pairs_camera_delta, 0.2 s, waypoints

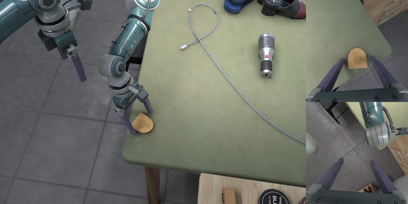R -204 -92 770, 3 51 86, 62 67 -42, 80. L -37 57 949, 31 66 69, -57 71 -42, 80. Camera 1569, -1 -52 -85

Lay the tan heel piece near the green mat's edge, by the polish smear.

R: position x=+0 y=+0 z=+0 | L: position x=-2 y=-20 z=-31 rotation rx=+0.0 ry=+0.0 rz=+0.0
